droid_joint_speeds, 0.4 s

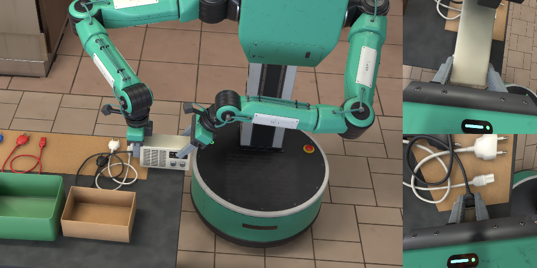R joints 71 78 -80 113 82 -84 -56, 482 -447 37, 0 -1 -100, -100 -1 0, 19. L joints 71 -8 -80 82 71 -62 -3, 489 -313 76, 1 -59 -80, -100 -1 0, 60. Torso joints 501. Camera 1737 -259 1336, -72 0 -69, -5 100 5

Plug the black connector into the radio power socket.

[0.00, -0.02, 0.00, 0.02, -0.01, -0.02, 0.03, 0.46, 0.00, 0.00, 0.00, 0.00, 0.00, 0.00, 0.00, 0.24, 0.000]
